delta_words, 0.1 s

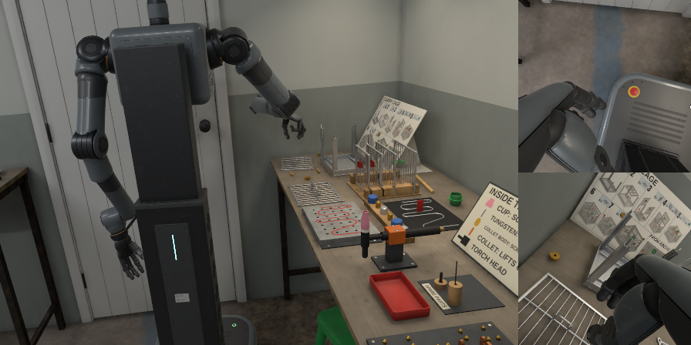R 125 476 1886, 0 100 0, 100 0 -1, 32, tips 17 22 124, 26 71 125, 6 71 124, -13 40 67. L -509 829 1415, 64 65 -40, 47 -75 -47, 96, tips 17 13 122, 29 -106 123, 6 -107 125, -18 -107 121. Base. Camera 1440, -2 32 95, 100 7 0

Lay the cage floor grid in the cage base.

R right 6 down 34 away 11 cw 8 close 1t500500500i500499500m500500500r500500500 L right 0m500500500 B500500500
